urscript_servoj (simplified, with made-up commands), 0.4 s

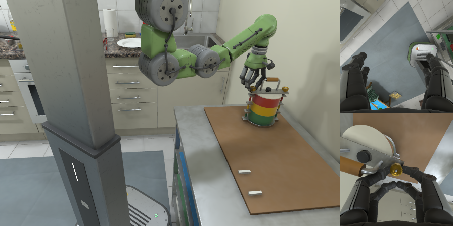R joints 26 -3 76 40 119 149 -56, 493 -398 187, 0 0 -100, -85 53 0, 20, tips 18 -18 146, 18 18 146, -18 6 142, -18 -7 142. L joints 49 -29 92 55 71 -160 112, 325 477 195, 0 0 -100, 0 -100 0, 126, tips 18 74 147, 18 -74 147, -18 -74 147, -18 74 147. Torso joints 804. Base. Camera -460 -579 629, 70 44 -56, 55 -83 3
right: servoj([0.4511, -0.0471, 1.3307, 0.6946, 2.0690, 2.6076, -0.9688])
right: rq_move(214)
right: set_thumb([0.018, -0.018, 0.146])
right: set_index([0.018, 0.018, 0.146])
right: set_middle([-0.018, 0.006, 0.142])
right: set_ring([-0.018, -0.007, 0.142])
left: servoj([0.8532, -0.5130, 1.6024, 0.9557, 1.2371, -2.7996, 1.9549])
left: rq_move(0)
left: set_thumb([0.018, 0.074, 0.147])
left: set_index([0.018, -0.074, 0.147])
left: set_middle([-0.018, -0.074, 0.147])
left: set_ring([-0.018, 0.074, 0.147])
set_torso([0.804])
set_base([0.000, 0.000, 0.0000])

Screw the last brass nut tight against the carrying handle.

right: servoj([0.4500, -0.0785, 1.3834, 0.6632, 2.0893, 2.5826, -1.1333])
right: rq_move(218)
right: set_thumb([0.018, -0.019, 0.146])
right: set_index([0.018, 0.019, 0.146])
right: set_middle([-0.018, 0.008, 0.142])
right: set_ring([-0.018, -0.008, 0.142])
left: servoj([0.8540, -0.5134, 1.6022, 0.9564, 1.2372, -2.7996, 1.9541])
set_base([0.000, 0.000, 0.0002])
